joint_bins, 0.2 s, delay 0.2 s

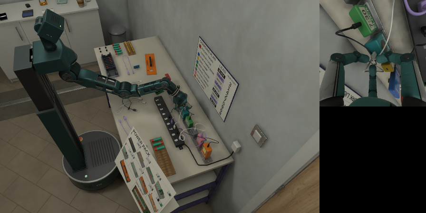R joints 22 59 54 -21 -61 -132, 728 -275 105, 39 -3 -92, -45 87 -22, 19, tips 0 -18 137, 15 9 136, -16 9 137. Torso joints 584. Base. Camera 221 -1145 1298, 22 60 -77, 94 -34 1

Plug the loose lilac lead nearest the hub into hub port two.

129 128 147 132 110 120 32 128 128 128 128 128 128 128 128 128 128 128 128 128
